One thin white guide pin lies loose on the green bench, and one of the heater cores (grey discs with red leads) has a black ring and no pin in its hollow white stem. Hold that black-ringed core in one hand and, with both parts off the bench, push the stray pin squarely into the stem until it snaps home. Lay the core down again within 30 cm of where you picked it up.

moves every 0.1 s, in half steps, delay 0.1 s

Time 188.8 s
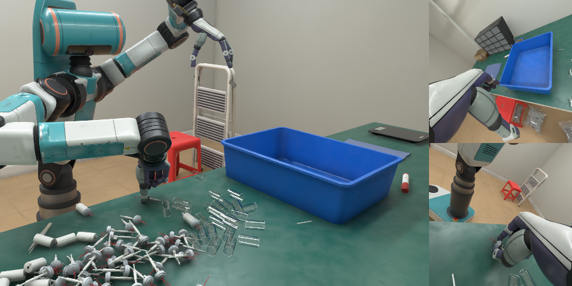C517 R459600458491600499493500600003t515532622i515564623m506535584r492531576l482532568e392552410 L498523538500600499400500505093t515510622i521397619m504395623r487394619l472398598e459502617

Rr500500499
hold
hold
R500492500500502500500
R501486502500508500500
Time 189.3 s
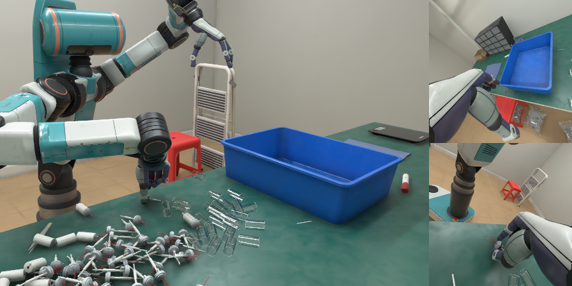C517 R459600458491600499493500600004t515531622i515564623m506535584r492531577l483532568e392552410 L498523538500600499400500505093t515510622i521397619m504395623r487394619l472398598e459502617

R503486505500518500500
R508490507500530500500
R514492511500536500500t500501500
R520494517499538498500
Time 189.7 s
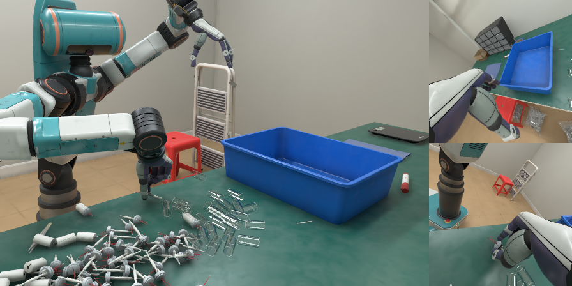C517 R460597460491600501510500600004t515530622i515564623m506535584r492531577l483532568e390550410 L498523538500600499400500505093t515510622i521397619m504395623r487394619l472398598e459502617

R521496519499538498500
R523496520502538499500
R521498519502538499500
R519498515500538500500
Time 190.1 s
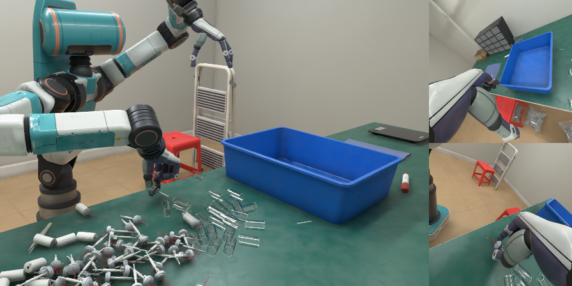C517 R465597464492600503538500593004t515531622i515564623m506535584r492531577l483532568e388549409 L498523538500600499400500505093t515510622i521397619m504395623r487394619l472398598e459502617

R517498516500540500500
R519498515499540498500
R517498516499538498500
R517498516502538499500
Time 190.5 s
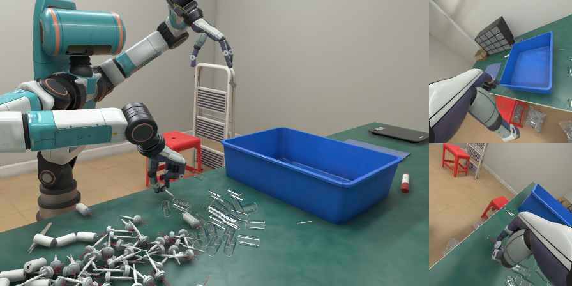C517 R469596467493600505563501578004t515531622i515564623m506535584r492531577l483532568e386547409 L498523538500600499400500505093t515510622i521397619m504395623r487394619l472398598e459502617

R517500516502538499500
R517500516499538498500
R521500519499538498500
R524502521500540500500
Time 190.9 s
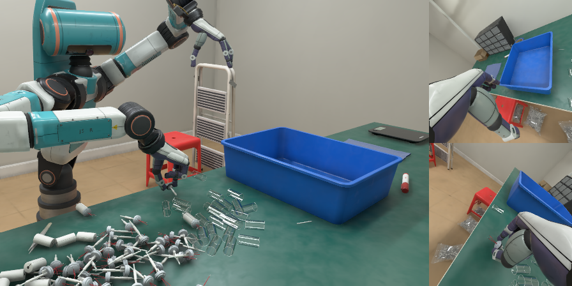C517 R473597471495600507583500556004t515531622i515564623m506535584r492531577l483532568e387548409 L498523538500600499400500505093t515510622i521397619m504395623r487394619l472398598e459502617

R523504520500540500500
R520504517500538500500
R513502512500534500500
R505504506500528500500e514504502
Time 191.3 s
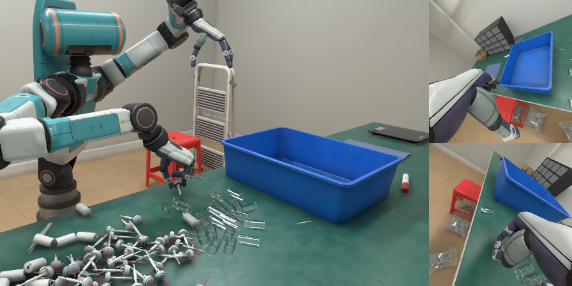C517 R478598475497600508595500531004t515531622i515564623m506535584r492531577l483532568e393553410 L498523538500600499400500505093t515510622i521397619m504395623r487394619l472398598e459502617

R502510504500518500500
R501512502499508498500
R498510501500502500500
hold
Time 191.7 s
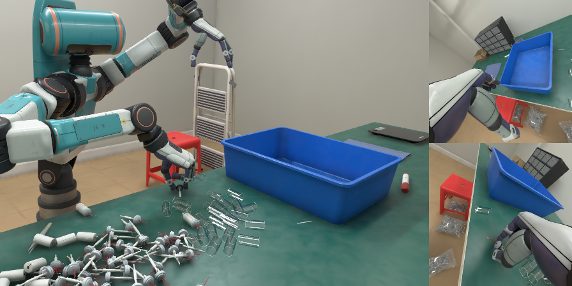C517 R479600475498600508598500519004t515531622i515564623m506535584r492531577l483532568e395554410 L498523538500600499400500505093t515510622i521397619m504395623r487394619l472398598e459502617

hold
hold
Rt500498500i500502500m500501503r500500501l500501502
Rt500495500i499505500
Rt500493500i499506500m500501502l500501502
